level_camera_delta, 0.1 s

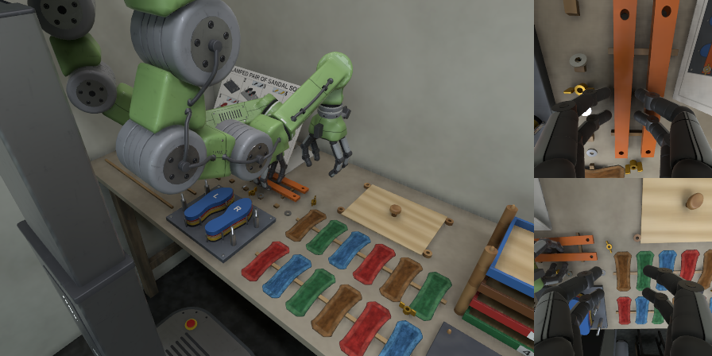R 147 529 788, 0 100 0, 74 0 -67, 55, tips 18 -36 146, 18 35 146, -18 36 147, -18 -36 147. L -1 684 922, 0 100 0, 67 0 74, 31, tips 18 23 146, 18 -24 146, -18 -24 146, -18 24 146. Base. Camera 709, -1 59 81, 100 1 0

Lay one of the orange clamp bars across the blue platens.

R500500500500500500501t500500500i500500500m500500500r500500500 L500504500500500500497t500498500i500502500m500502500r500498500 B500500500
